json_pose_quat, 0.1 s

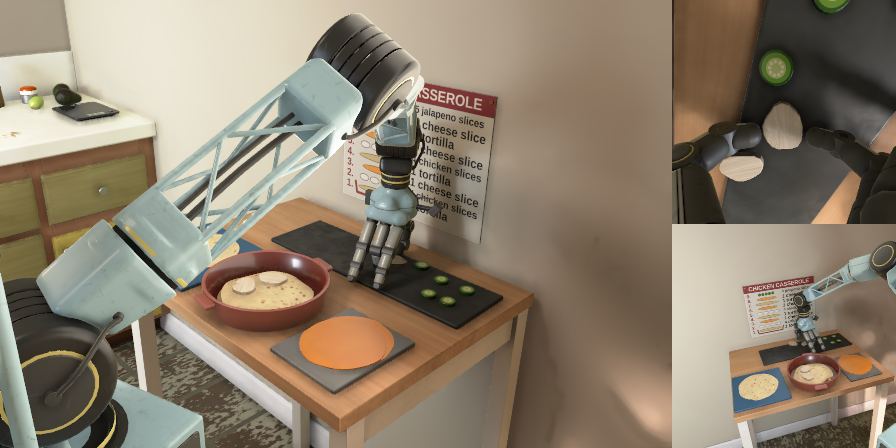R 867 -48 874, 1 0 -100, -100 0 -1, 47, tips 0 -37 158, 30 124 157, 0 34 160, -30 121 160. Base. Camera -273 -534 1496, 80 44 -40, 49 -87 2
{"arm": {"position": [0.867, -0.048, 0.874], "rotation": [0.003, -0.705, 0.709, -0.002], "gripper": 0.047, "thumb": [0.000, -0.037, 0.158], "index": [0.030, 0.124, 0.157], "middle": [0.000, 0.034, 0.160], "ring": [-0.030, 0.121, 0.160]}, "base": [0.000, 0.000, 0.000]}

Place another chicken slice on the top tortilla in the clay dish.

{"arm": {"position": [0.868, -0.048, 0.875], "rotation": [0.004, -0.705, 0.709, -0.002], "gripper": 0.046, "thumb": [0.000, -0.036, 0.158], "middle": [0.000, 0.033, 0.161], "ring": [-0.030, 0.124, 0.157]}}
